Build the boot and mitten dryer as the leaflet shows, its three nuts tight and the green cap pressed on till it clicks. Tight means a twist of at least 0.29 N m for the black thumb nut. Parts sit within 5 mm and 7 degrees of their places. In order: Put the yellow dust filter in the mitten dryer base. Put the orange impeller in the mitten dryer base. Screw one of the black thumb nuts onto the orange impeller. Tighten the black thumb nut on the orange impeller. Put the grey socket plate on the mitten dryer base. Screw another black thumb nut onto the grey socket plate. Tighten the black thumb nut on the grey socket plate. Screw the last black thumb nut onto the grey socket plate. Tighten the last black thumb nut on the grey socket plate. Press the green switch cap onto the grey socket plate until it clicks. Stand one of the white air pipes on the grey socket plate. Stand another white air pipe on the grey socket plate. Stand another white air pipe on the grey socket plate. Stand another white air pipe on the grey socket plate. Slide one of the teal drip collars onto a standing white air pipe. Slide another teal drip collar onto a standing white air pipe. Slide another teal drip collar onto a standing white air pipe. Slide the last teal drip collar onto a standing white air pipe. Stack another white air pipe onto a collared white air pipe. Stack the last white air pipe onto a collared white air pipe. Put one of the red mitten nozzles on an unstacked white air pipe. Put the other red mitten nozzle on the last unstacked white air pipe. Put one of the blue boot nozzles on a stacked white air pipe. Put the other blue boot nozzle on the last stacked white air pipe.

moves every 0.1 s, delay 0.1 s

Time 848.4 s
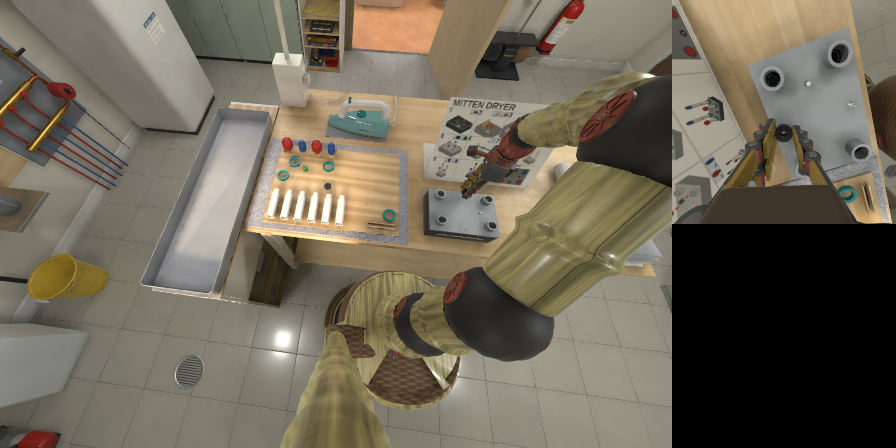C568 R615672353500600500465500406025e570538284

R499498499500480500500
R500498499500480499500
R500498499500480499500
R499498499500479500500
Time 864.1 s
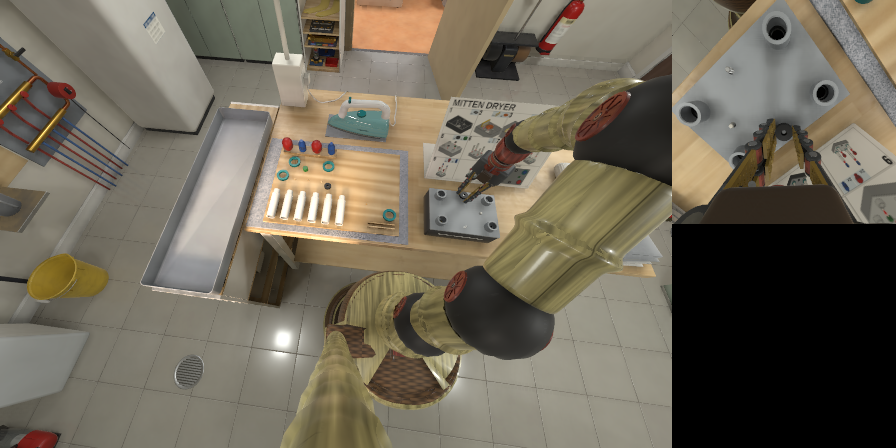C568 R615676353500600501430500572026e571539286

hold
hold
R499499499500512500500
R499499499500534500500
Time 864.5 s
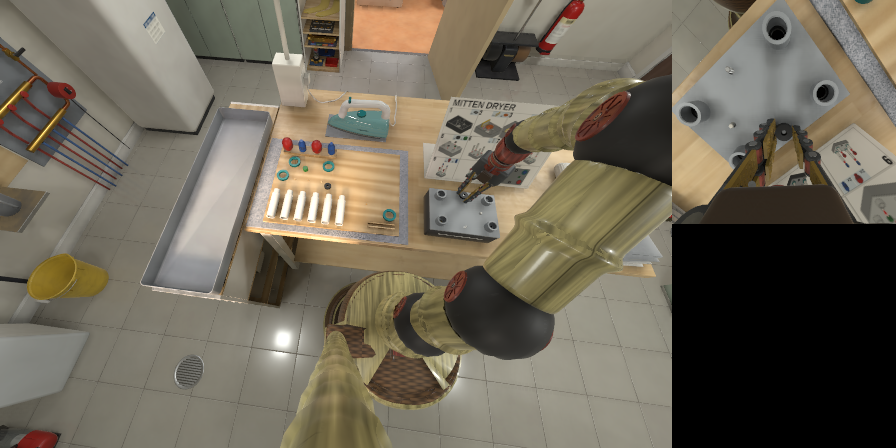C568 R615676353500600501431500572025e571539286

R499499499500552500500
R499499499500560501500
R499499499500561501500
R499499499500560501500
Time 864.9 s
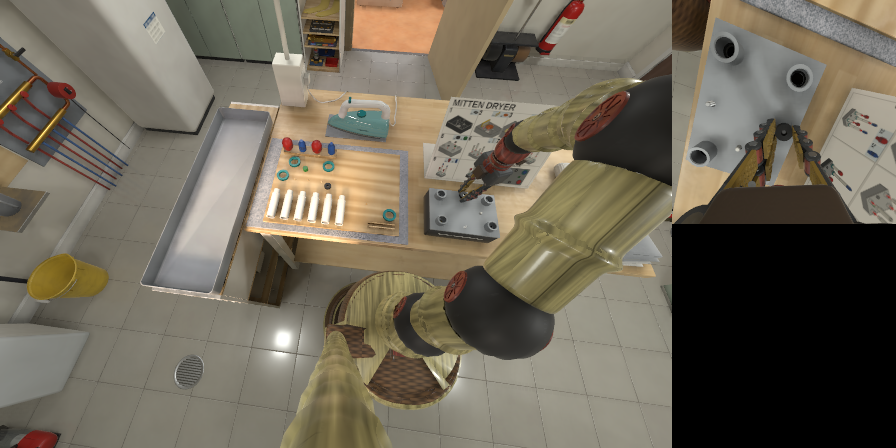C568 R615676353500600501495499600025e571539286

R499499499500560500500
R499499499500560500500
R499499499500560501500
R499499499500560501500
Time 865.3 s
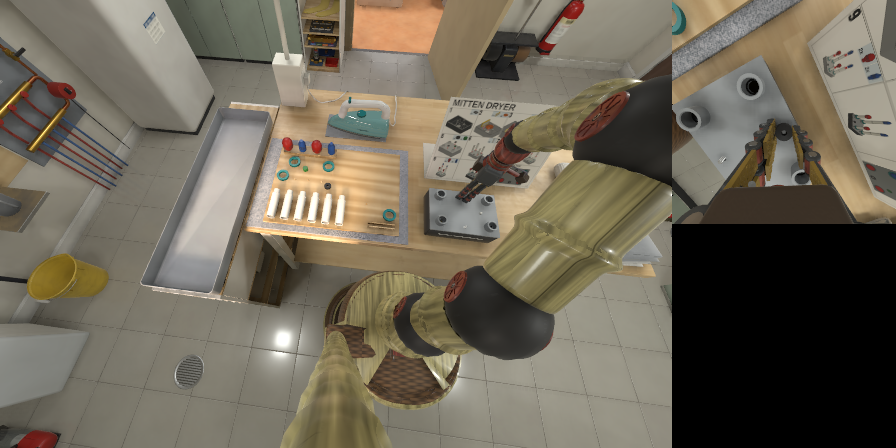C568 R615676353500600501563499578025e571539286

R499499499500560501500
R499499499500560501500
R499499499500560501500
R500499499500561501500
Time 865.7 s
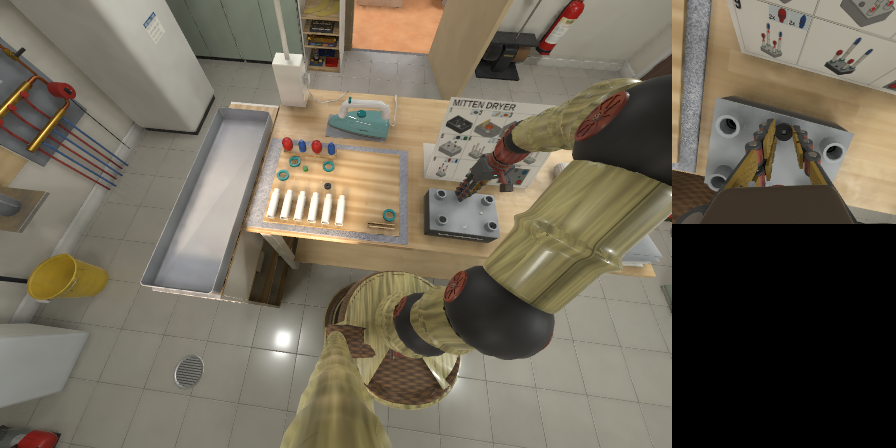C568 R615676353501600500600499496025e571539286

R500499499500561501500
R500499498501560501500
R499499498501560500500
R499499499501560500500
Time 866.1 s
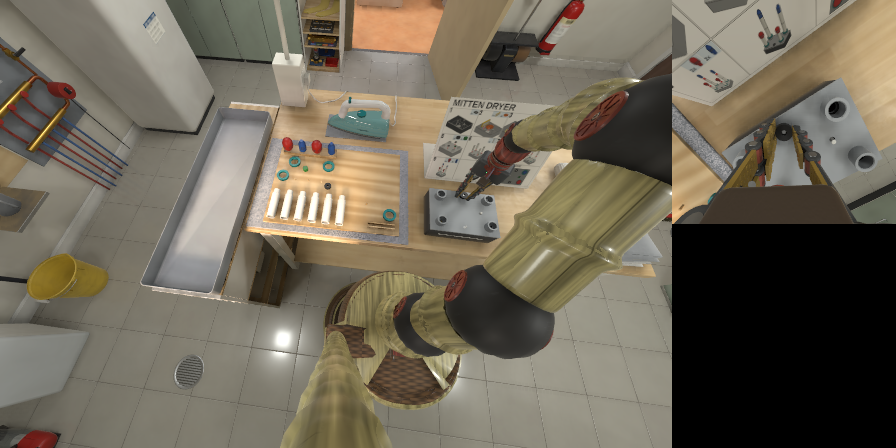C568 R615676353500600500571500430025e571539286

R499499499501560500500
R499499499501560501500
R499499498501560500500
R499499498500560500500
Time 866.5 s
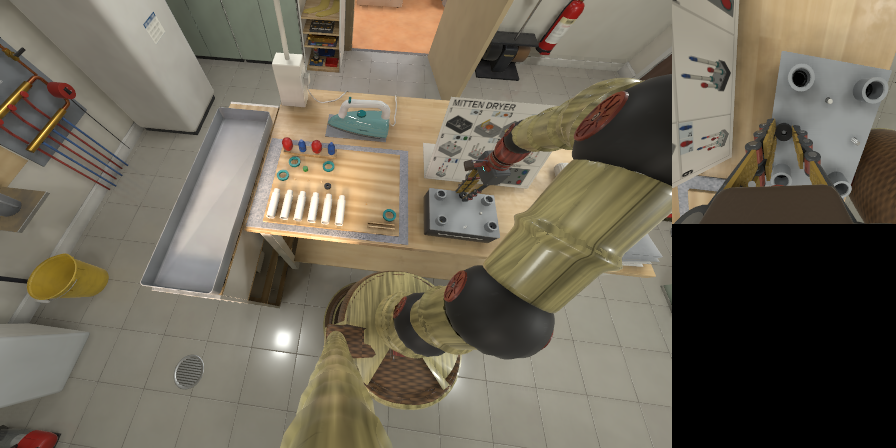C568 R615677353500600500496500400025e571539286

R499499498500560500500
R499499498500561500500
R499499498500561500500
R499499498500560500500
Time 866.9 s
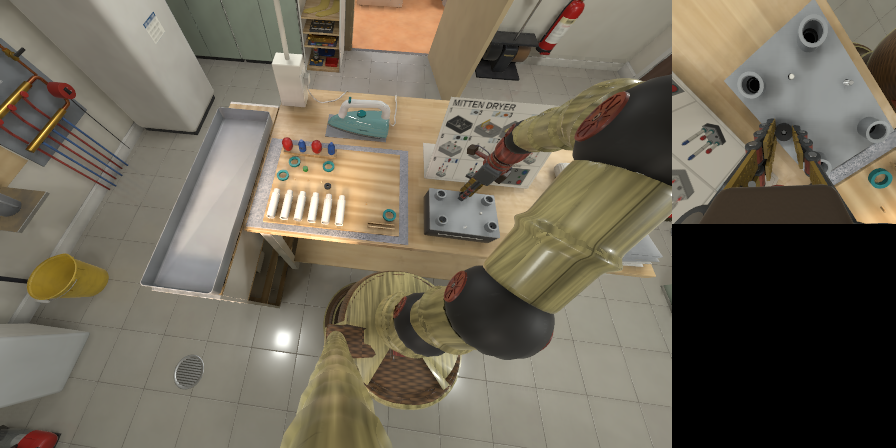C568 R615677353500600500423500436025e571539286

R499499499500560500500
R499499499500560500500
R499499499500548500500
R499499499500525500500
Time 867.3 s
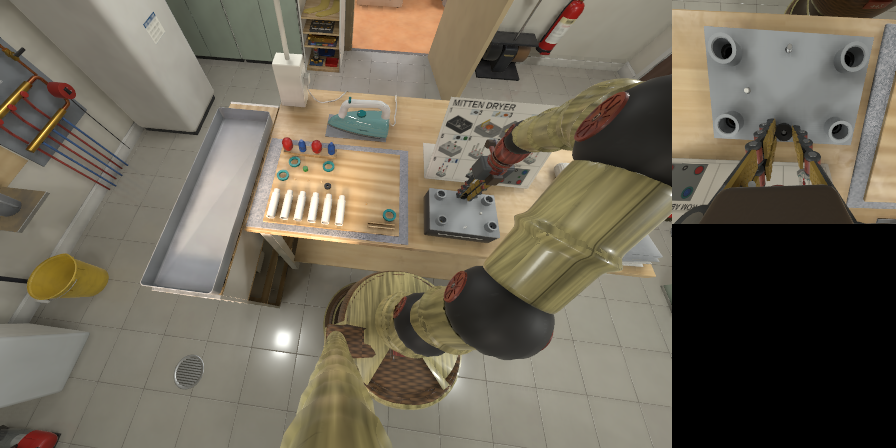C568 R615677353500600501403500524025e571539286

R499499499500508500500
hold
hold
R499499498500499500511
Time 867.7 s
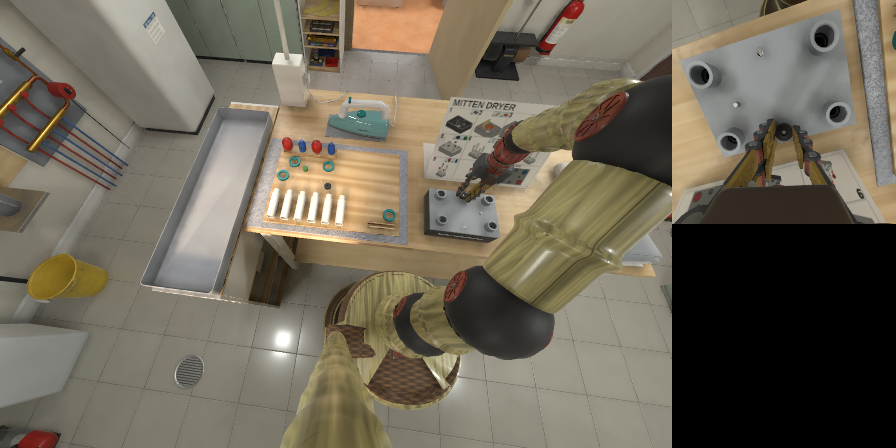C568 R615677353500600500407500536025e571539286

hold
R499499498500500500500
hold
hold
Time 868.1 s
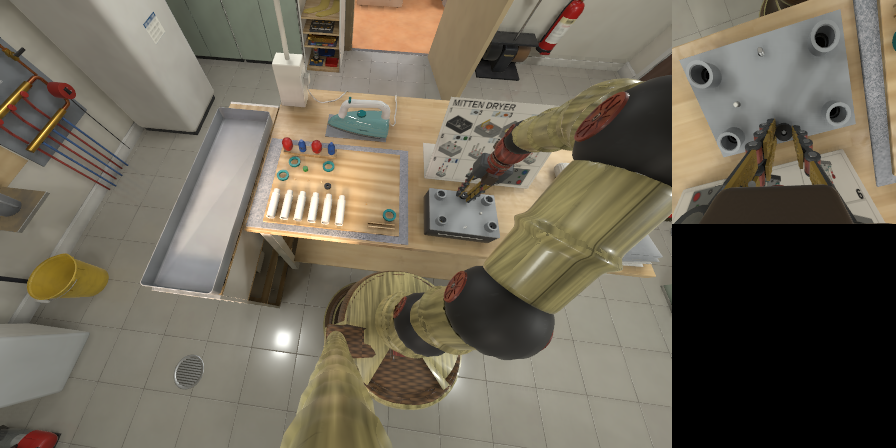C568 R615677353500600500407500536026e571539286

R500498500
hold
hold
R499498499500496500500
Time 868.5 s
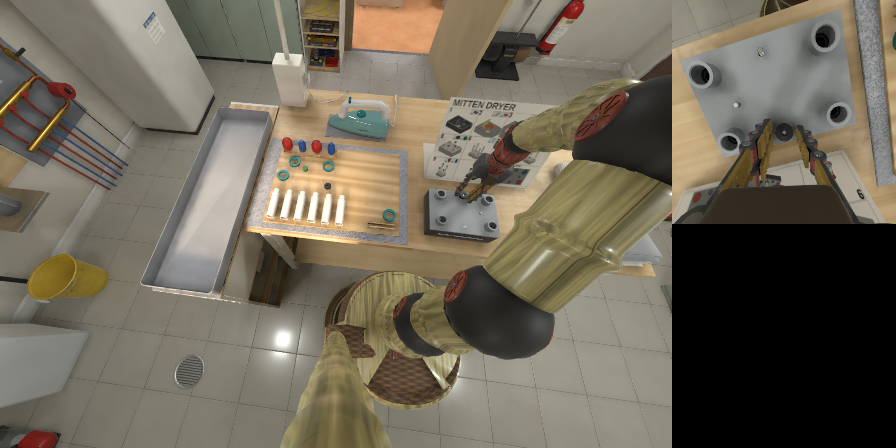C568 R615677353500600500407500536036e571539286

R499498499500477500500
R499498499500455500500
R499498499500443500500
R499498499501440500500
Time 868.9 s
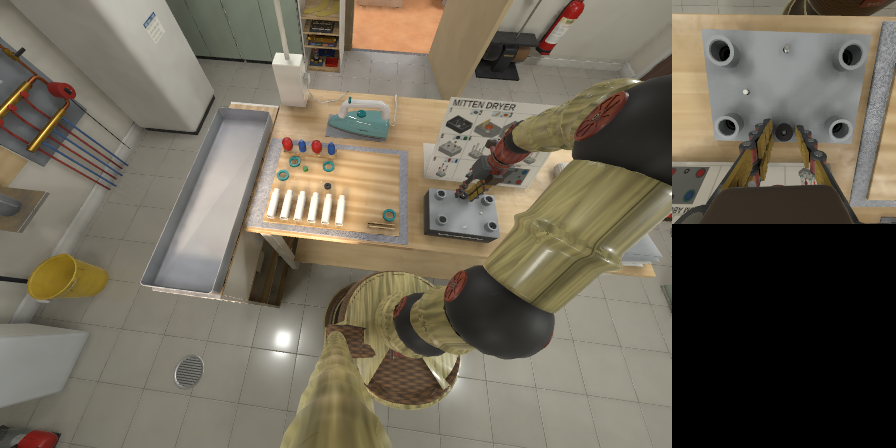C568 R615677353500600500400500496036e571539286

R499498499501440500500
R499499499500440500500
R499499499500440499500
R499499499500440499500
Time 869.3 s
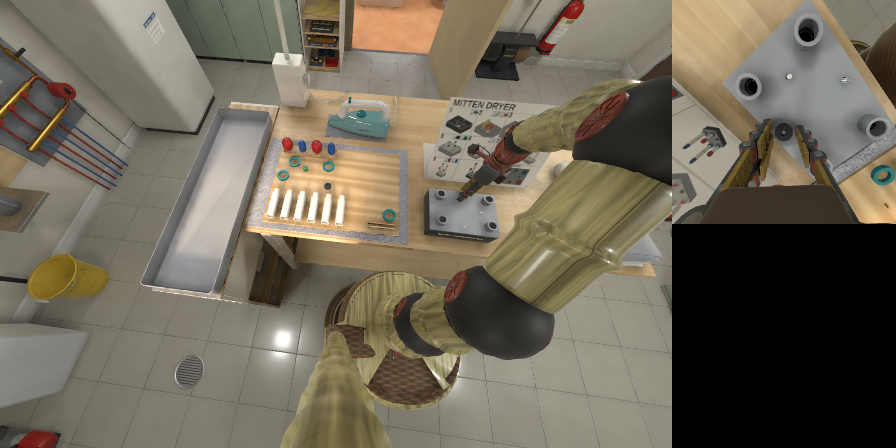C568 R615677353500600500435500424036e571539286

R499498499500440500500
R499498498500440500500
R500498499500440500500
R500498499500440500500
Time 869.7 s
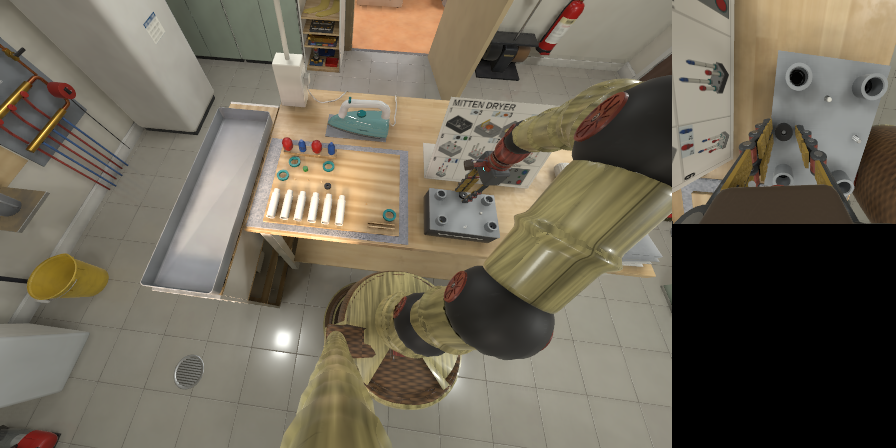C568 R615677353500600500513500401036e571539286

R499498499500440500500
R499499499501440500500
R499499499501440499500
R499498499500440499500
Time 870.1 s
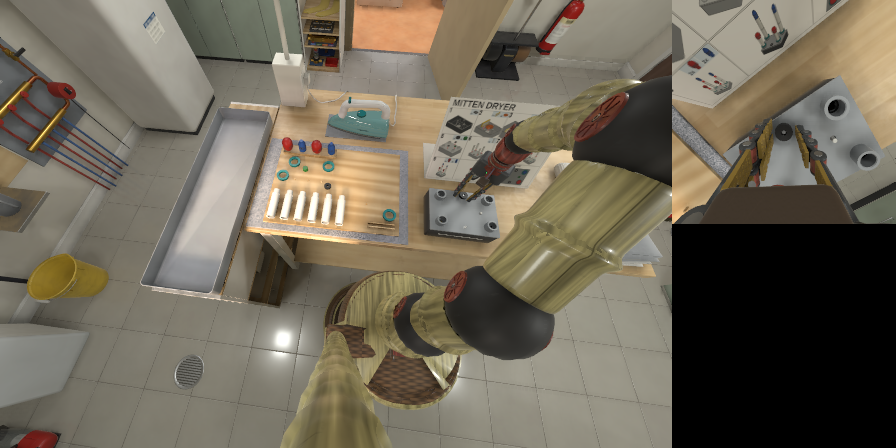C568 R615677353500600501588501452036e571539286

R499498499500439499500
R499498499500439500500
R499499499500440500500
R499498499500440500500
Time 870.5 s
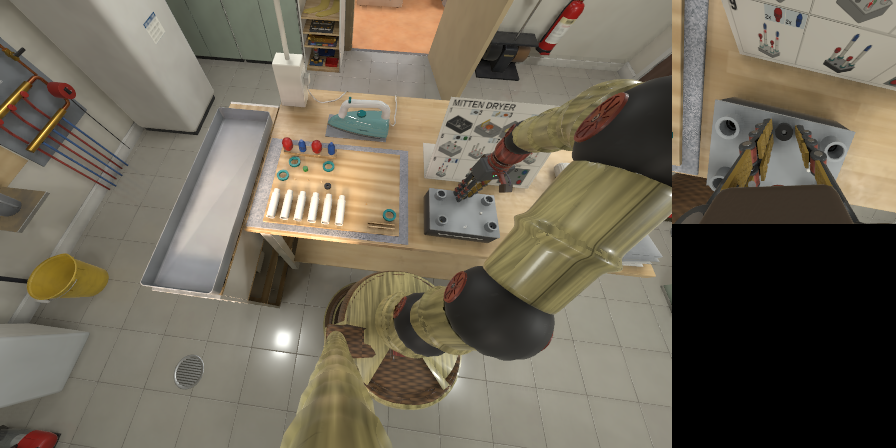C568 R615677353500600500594500534036e571539286

R499499499500440499500
R500498499501440499500
R499498499501440500500
R499498499500440500500
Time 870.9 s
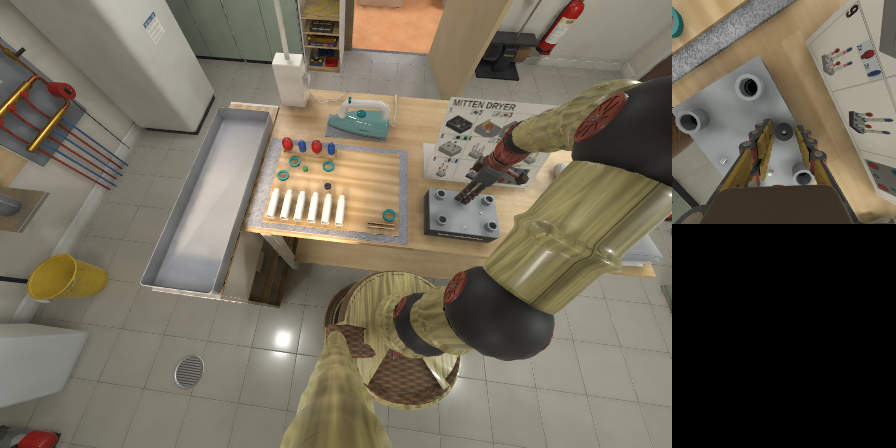C568 R615677353500600501538499592036e571539286

R499499499500440499500
R499499499500440499500
R499498499500440500500
R499498499500444500500
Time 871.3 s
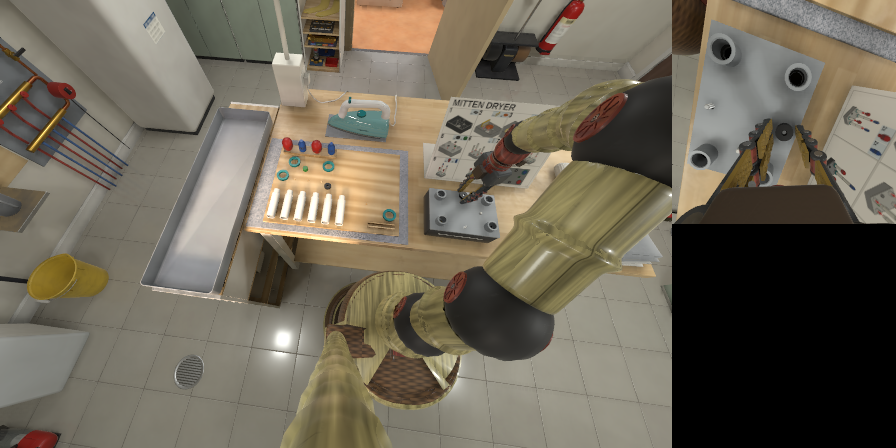C568 R615677353500600500457500590036e571540286

R499498499501463500500
hold
hold
R500498499500500500464
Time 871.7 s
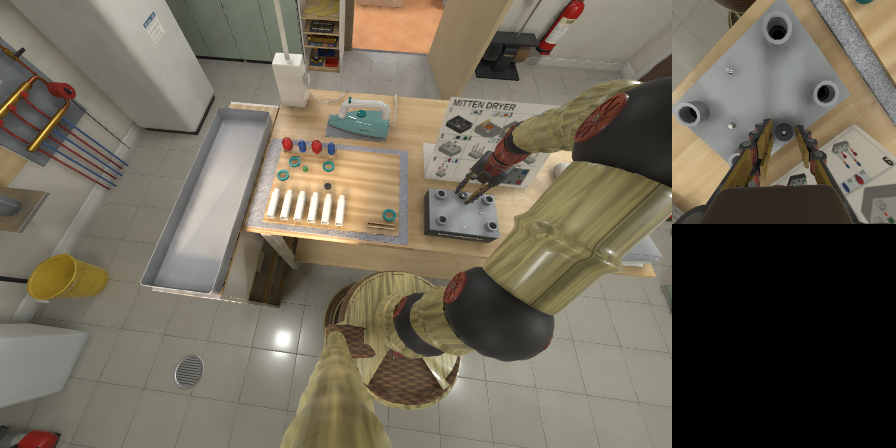C568 R615677353500600501430499572036e571539286

Re504499507
hold
hold
hold
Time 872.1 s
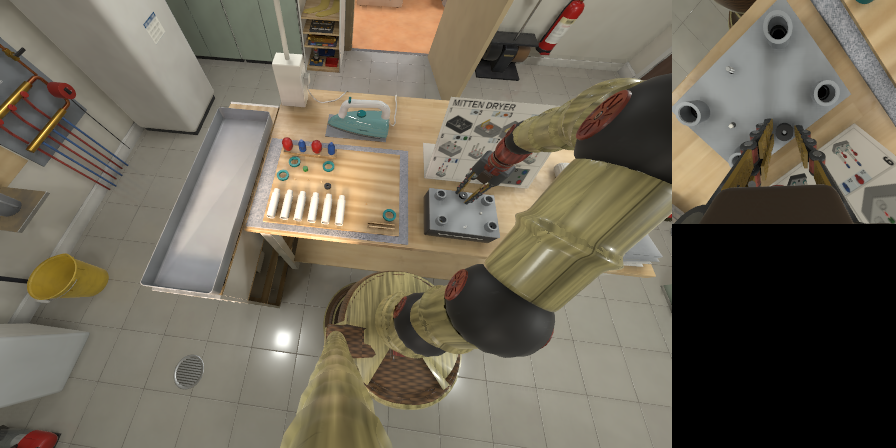C568 R615677353500600501430499572028e571539286

hold
R499498498
hold
R499498498500504500500
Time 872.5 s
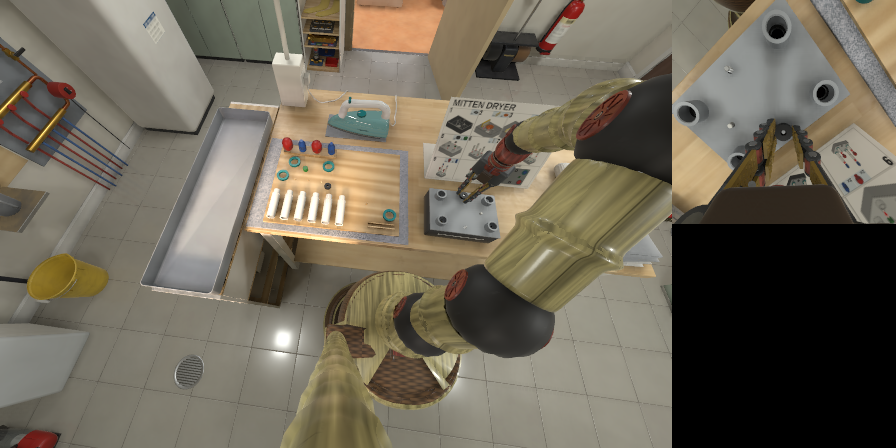C568 R615677353500600501430499572025e571539286

R499498498500523500500
R499498498499545500500
R499498498499558500500
R499498498500561500500
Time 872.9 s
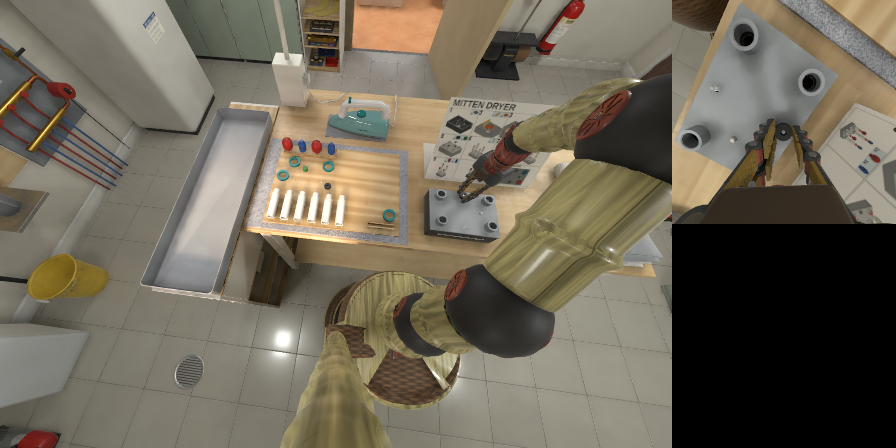C568 R615677353500600501463499593025e571539286

R499498498500560500500
R499498498499560501500
R499498498500561501500
R498498498500561501500
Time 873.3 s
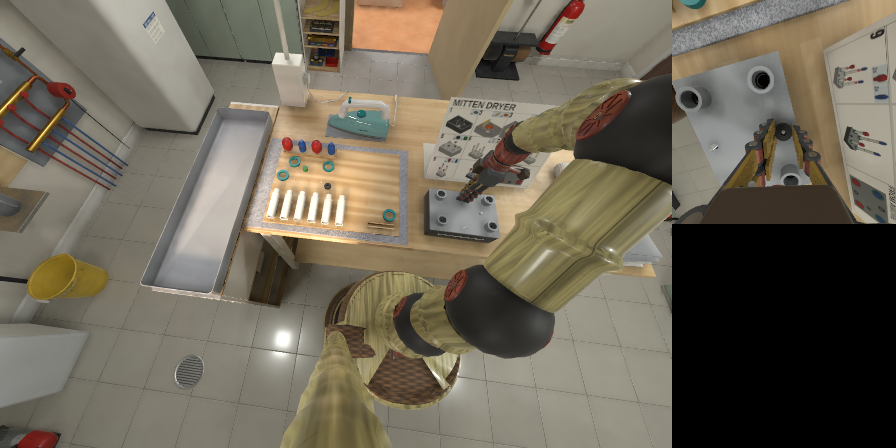C568 R615677353500600501554499584025e571539285

R498498499500560501500
R498498499500560501500
R498498499500560501500
R498498499500560501500
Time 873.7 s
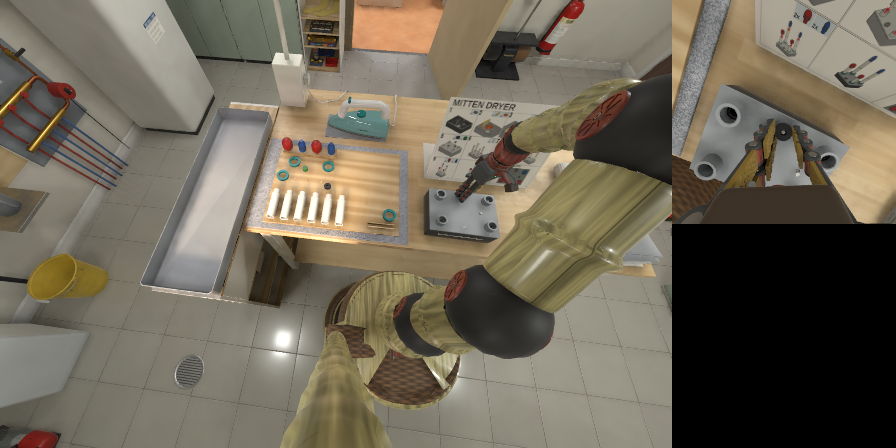C568 R615677353501600501599499516025e571539286

R498498499500560501500
R499498499500560501500
R499498499501560501500
R499498500501560501500
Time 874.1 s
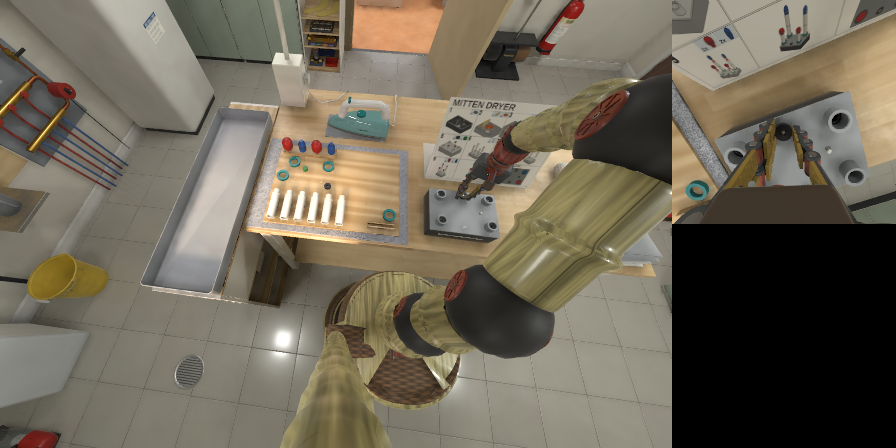C568 R615677353501600500579499438025e571539286

R499498500501561501500
R499498500501561501500
R499498500501560501500
R499498500501560500500
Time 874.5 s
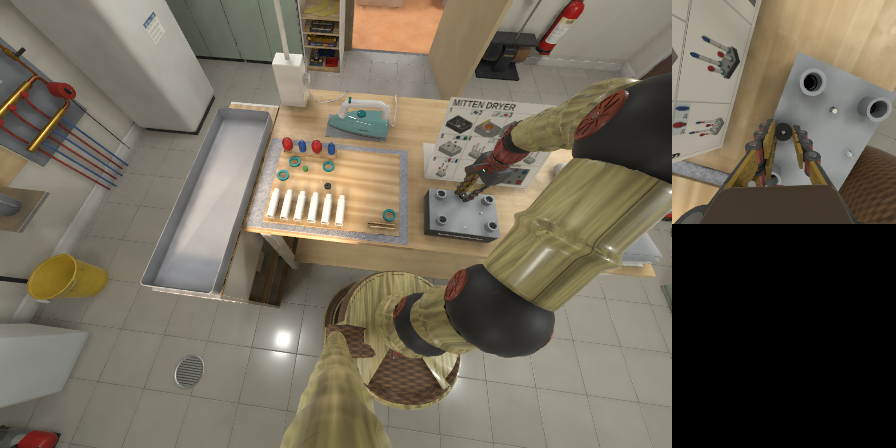C568 R615677353500600499517499401025e571539287

R500498499501560500500
R500498499501560500500
R500498499501560500500
R500498499501560500500
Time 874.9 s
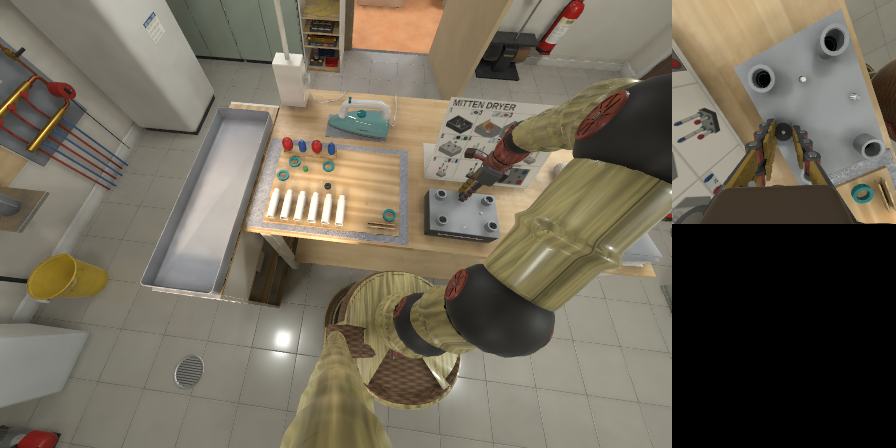C568 R615677353500600500438500421025e571539286

R500498499500560500500
R500498499500560500500
R500498499500560500500
R500498499500557500500
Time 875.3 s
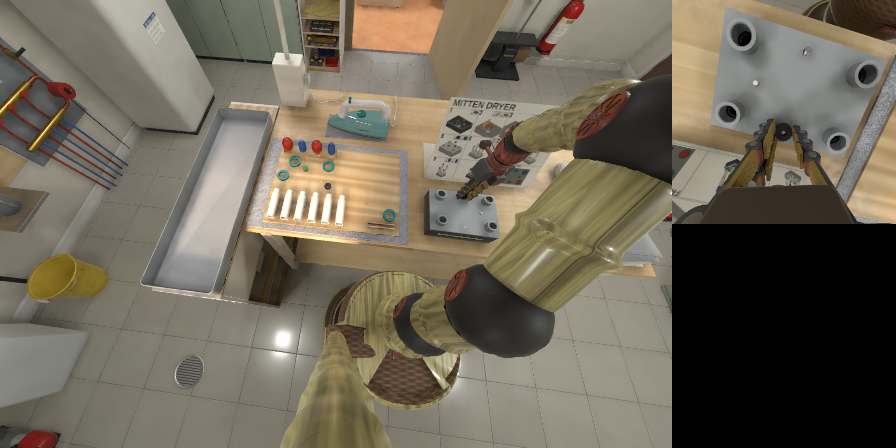C568 R615677353500600501400500503025e571539286

R500498498500537500500
R500498498500515500500
hold
hold
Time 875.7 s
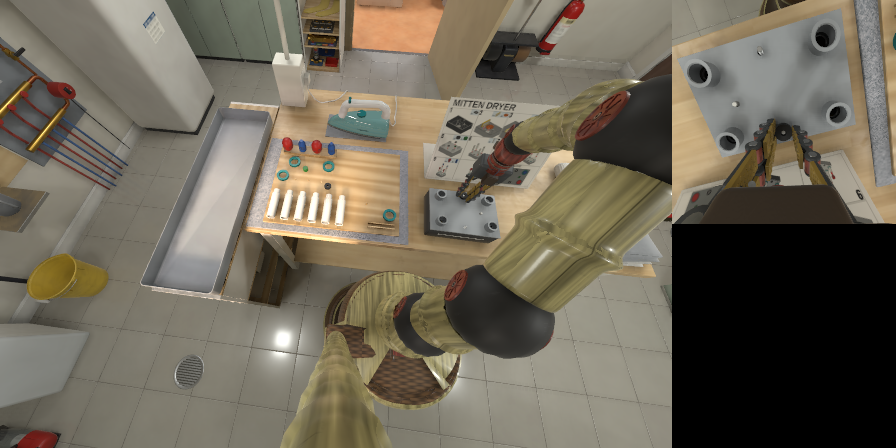C568 R615677353500600501407500536025e571539286

R500498498500500500511
hold
hold
hold
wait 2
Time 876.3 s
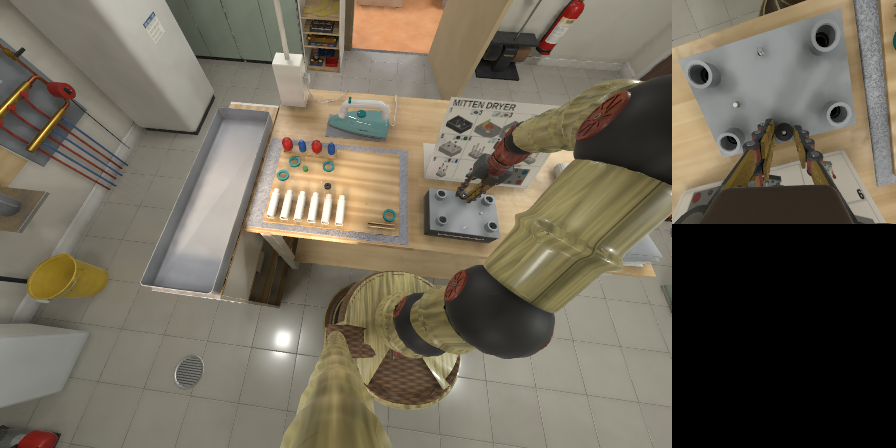C568 R615677353500600501407500536033e571539286

R498499500500496500500
R498499500500477500500
R499499499500455499500
R499498498500442499500
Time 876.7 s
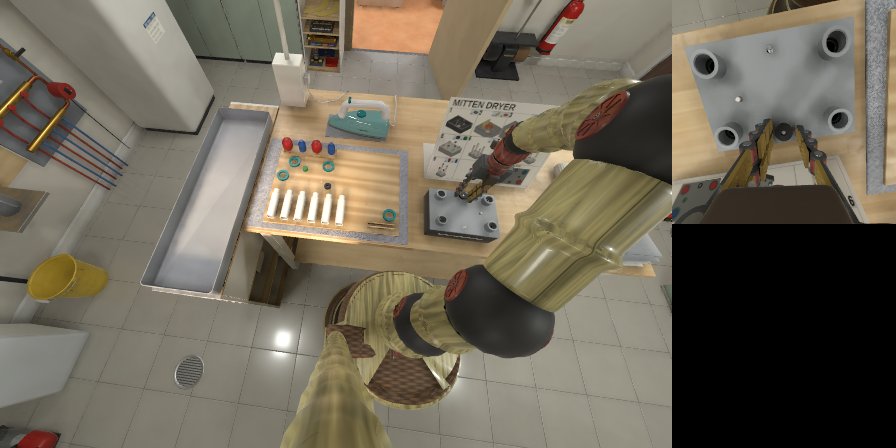C568 R615677353500600501400500507036e571539286

R499498498500440500500
R499498499500440500500
R499499500500440500500
R499498499500440500500
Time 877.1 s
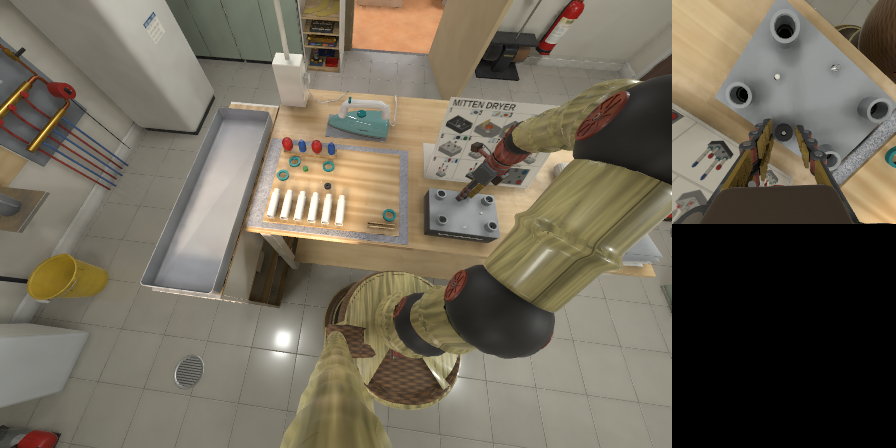C568 R615677353500600500421500439036e571539286

R499498499500440500500
R500498499501440499500
R499499499501440499500
R499498498500440500500
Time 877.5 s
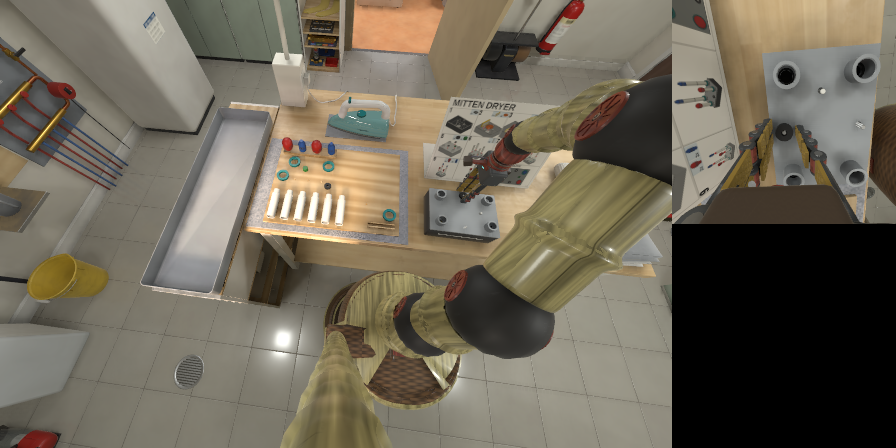C568 R615677353500600501503501400036e571539286

R499498499499440500500
R500498500500440500500
R499499499500440499500
R499499499501440499500
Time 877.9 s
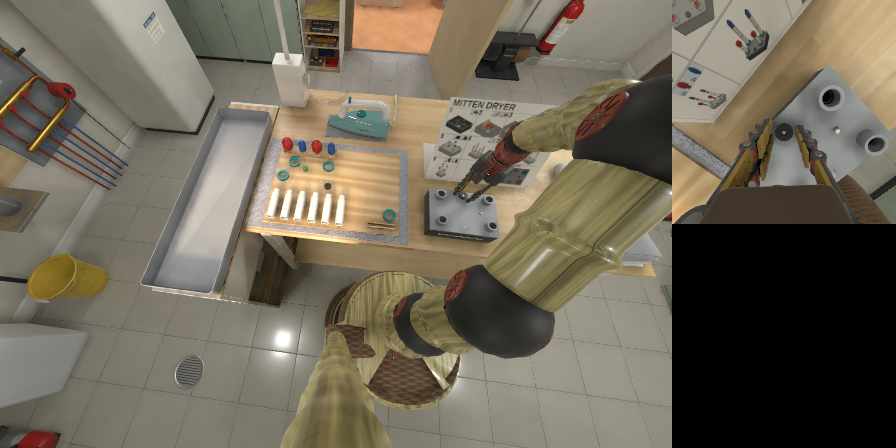C568 R615677353500600500576500435036e571539286

R499498499500440500500
R499498499500440500500
R499498499500440500500
R499499499500440499500
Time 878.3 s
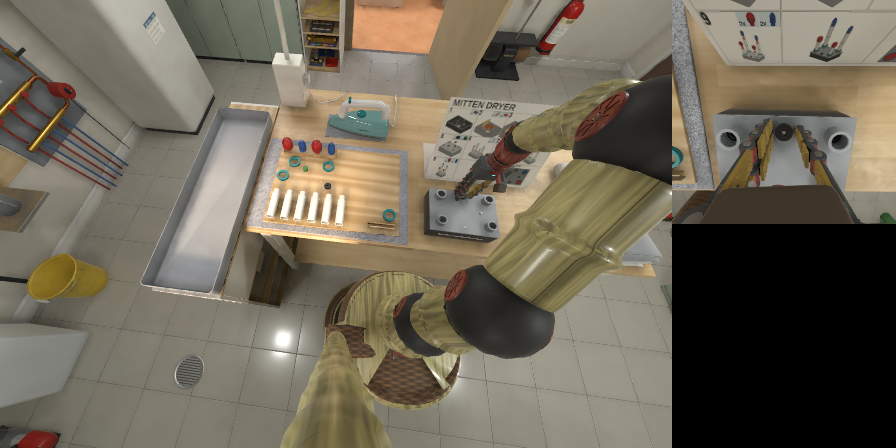C568 R615677353500600500599500513036e571539286

R499498499500440499500
R499498499500440500500
R499498499500440500500
R499499499501440500500
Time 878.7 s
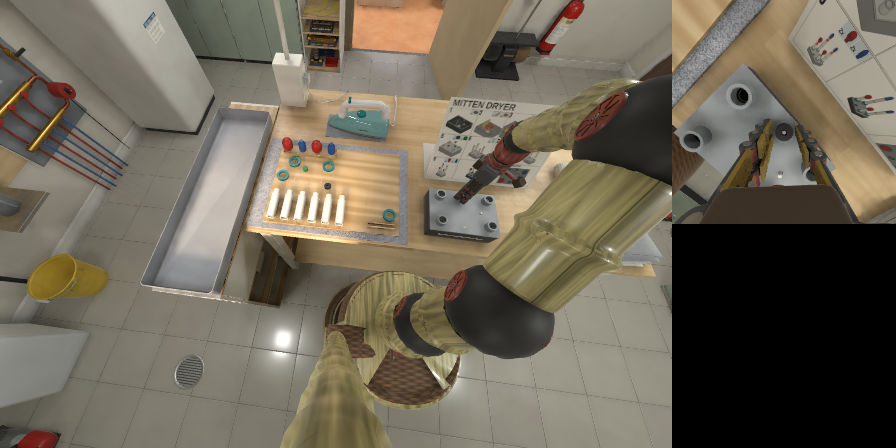C568 R615677353500600500565500576036e571539286

R499499499501440500500
R499498499500441500500
R499498499500440499500
R499498499501440499500
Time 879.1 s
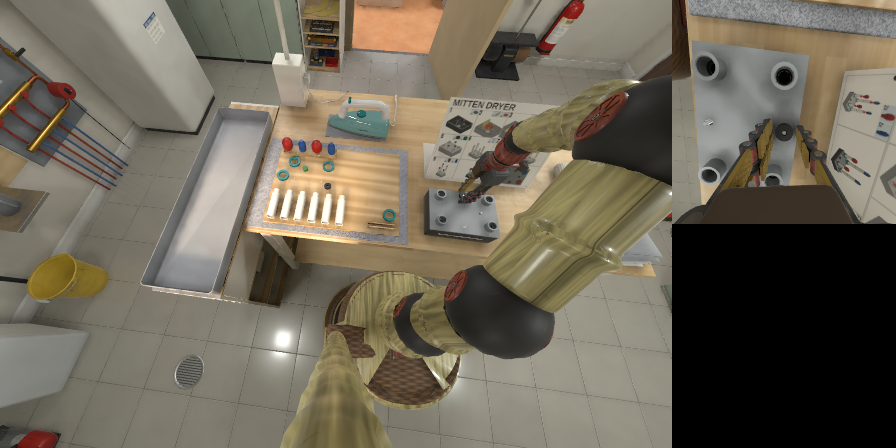C568 R615677353500600500488500599036e571540286

R499499499501444500500
R499498498500463500500
hold
R499498499
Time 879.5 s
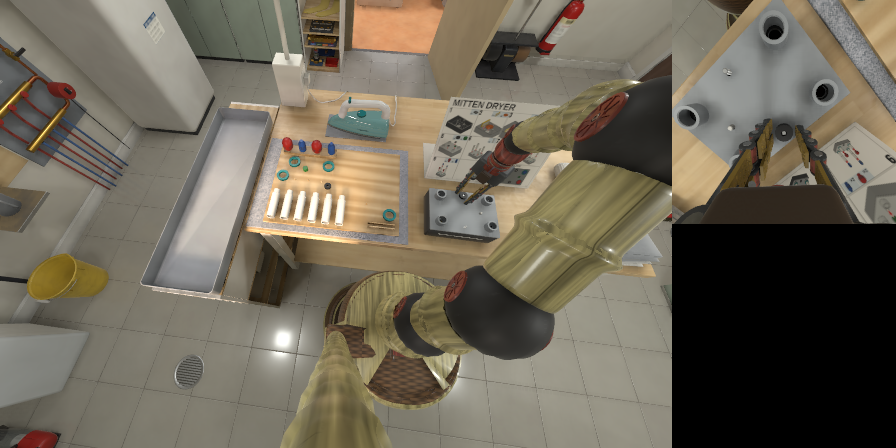C568 R615677353500600500431500572036e571539286

R499499499500500500464
hold
hold
hold
hold
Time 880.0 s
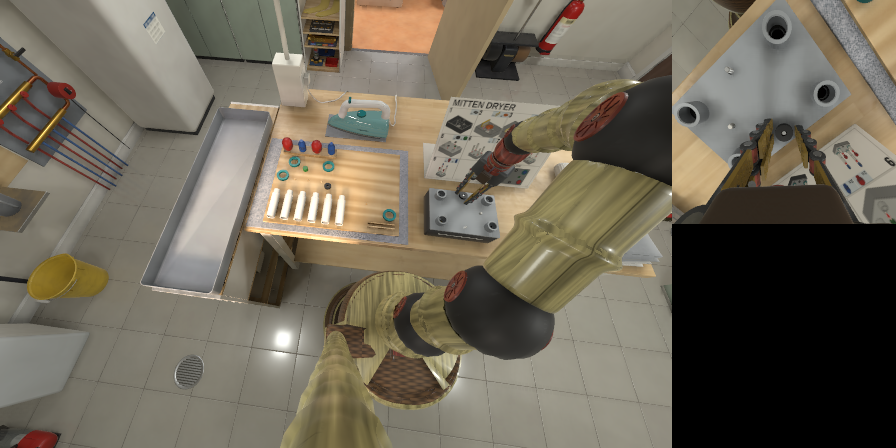C568 R615677353500600500431500572028e571540286

hold
hold
hold
R499498499500504500500
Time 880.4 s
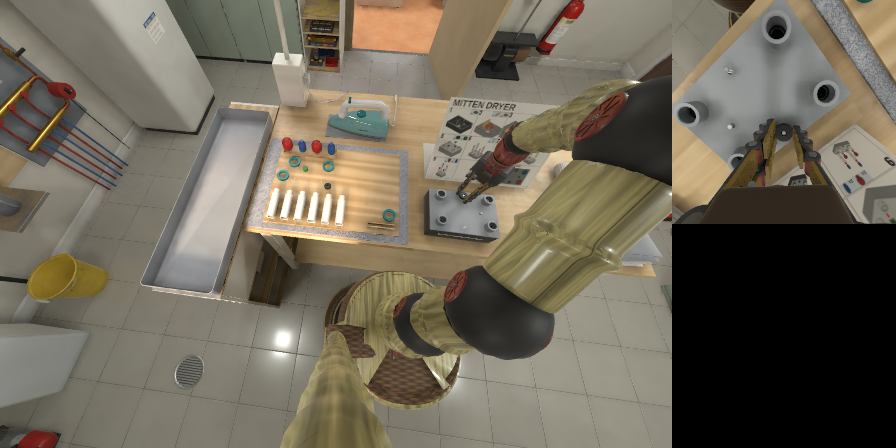C568 R615677353500600500431500572025e571540286

R499498499500524500500
R499498499500545500500
R499498499500557500500
R499498499500560500500
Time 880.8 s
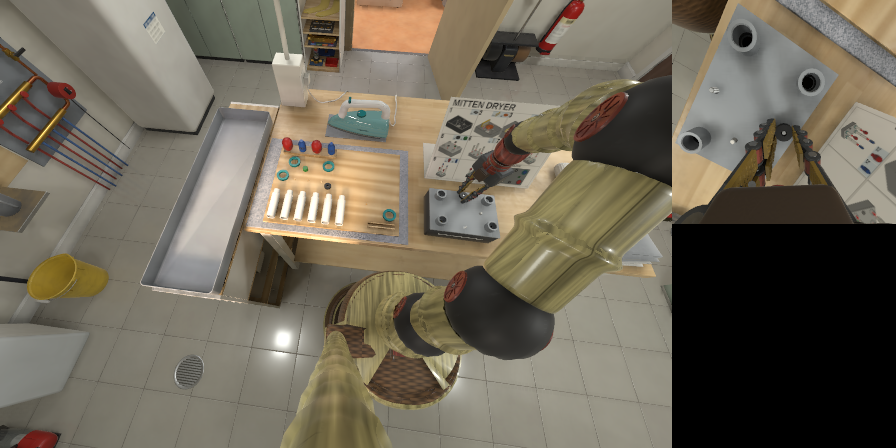C568 R615677353500600501465500594025e571539286

R499498499500560500500
R499498499500560500500
R499498499500560501500
R499498499500560501500
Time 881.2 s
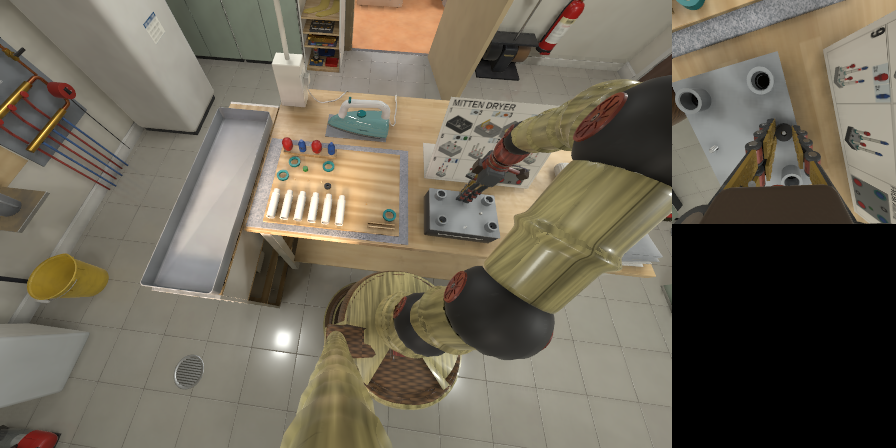C568 R615677353500600500555499584025e571540286

R499498499500560501500
R499498499500560501500
R499498499500561501500
R499498499500561501500
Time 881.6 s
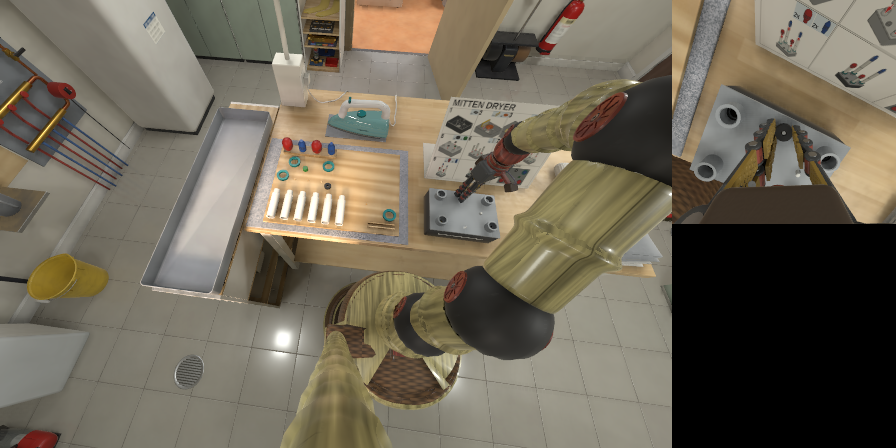C568 R615677353500600500597499526025e571540286

R499498499500560501500
R499498499500560501500
R499498499500560501500
R499498499501560501500
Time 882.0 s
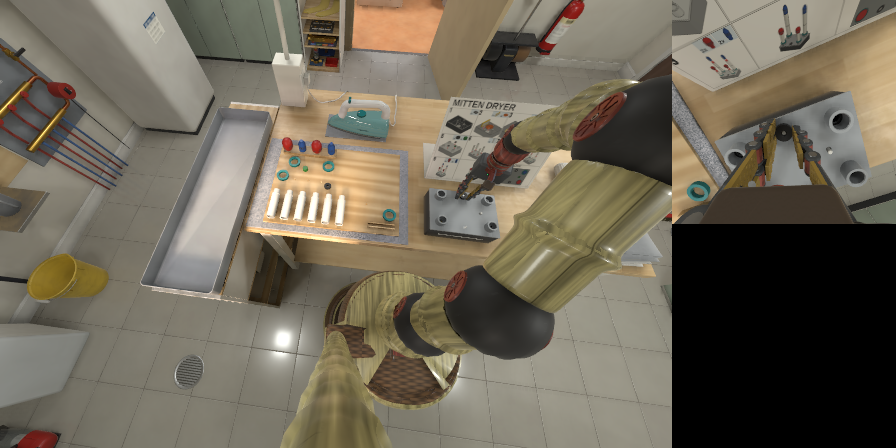C568 R615677353500600500584500446025e571540286

R499498499501560500500
R499498499501560500500
R499498499501561500500
R499498499501561500500
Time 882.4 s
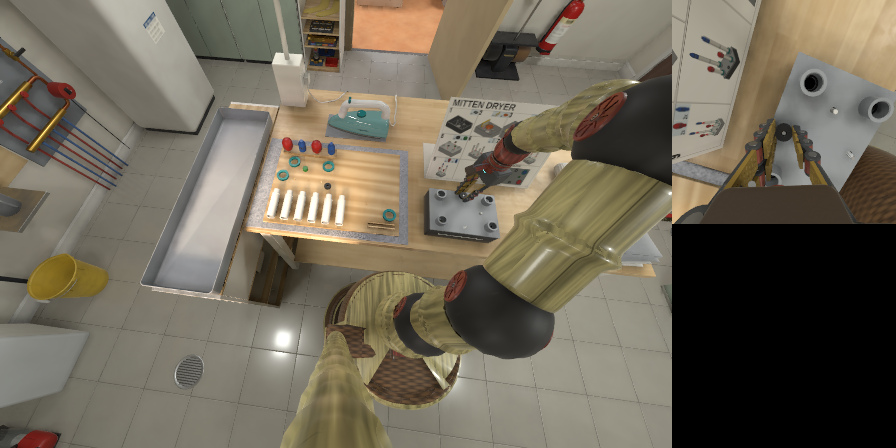C568 R615677353500600500506500400025e571540286

R499498499501560500500
R499498499500560500500
R499498499500560500500
R499498499500560500500
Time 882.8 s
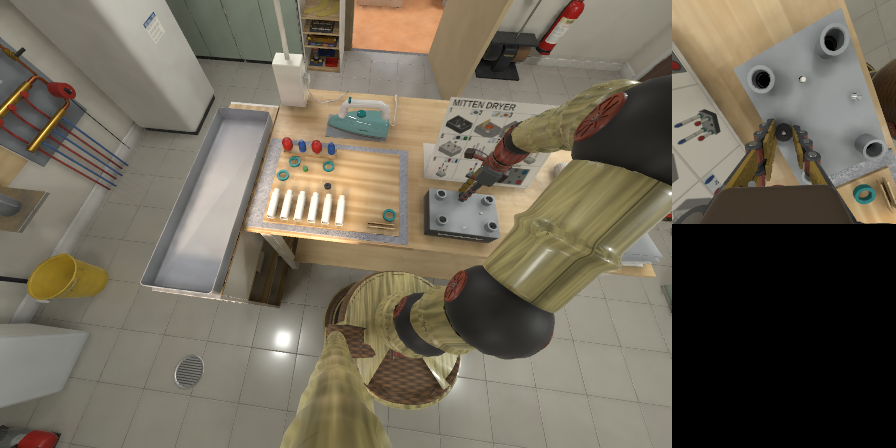C568 R615677353500600500437500422025e571540286

R499498499500560500500
R499498499500560500500
R499498499500560500500
R499498499500557500500
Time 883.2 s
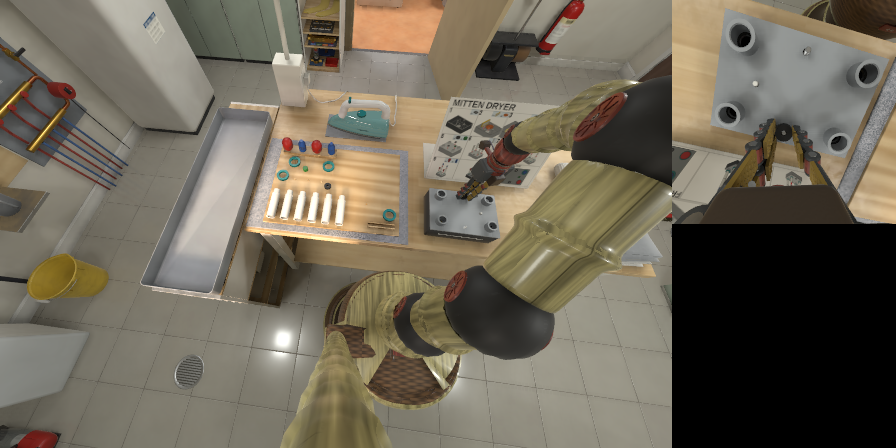C568 R615677353500600500400500504025e571540286

R499498499500537500500
R499498499500515500500
hold
hold
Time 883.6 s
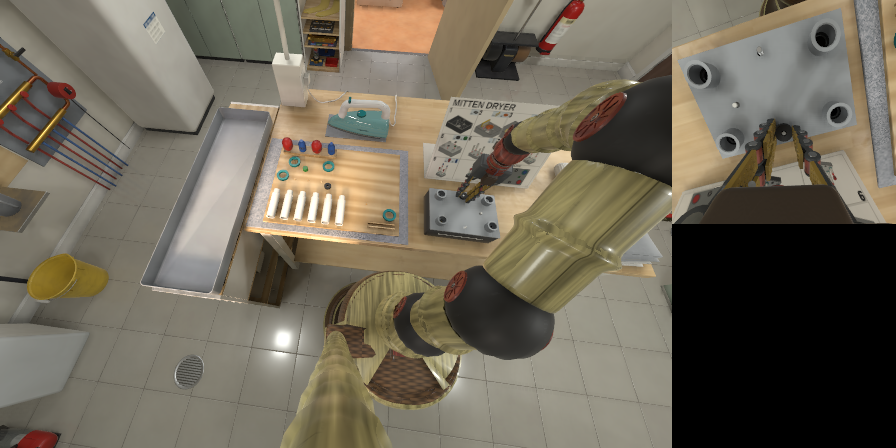C568 R615677353500600500407500536025e571540286

R499498499500500500511
Re502497504
hold
hold
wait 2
